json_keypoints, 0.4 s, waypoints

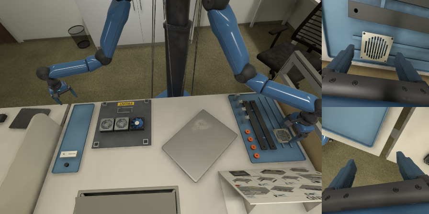R 482 -553 821, 0 1 -100, 82 -57 -1, 90. L 298 726 818, 0 0 -100, -92 -38 0, 90. Base. Camera 837 273 1598, -51 -24 -83, -35 94 -6
{"right": {"points": [482.7, -553.5, 941.3, 436.9, -521.8, 821.6, 527.4, -583.8, 820.9]}, "left": {"points": [297.6, 726.3, 938.1, 247.0, 705.5, 818.0, 348.4, 747.4, 818.1]}, "base": [0.0, 0.0, 0.000]}

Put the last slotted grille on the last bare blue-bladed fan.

{"right": {"points": [482.7, -553.4, 941.2, 436.9, -521.7, 821.6, 527.4, -583.6, 820.8]}, "left": {"points": [292.7, 732.3, 913.1, 241.9, 711.8, 793.1, 343.6, 753.0, 793.2]}, "base": [0.0, -0.2, 0.000]}
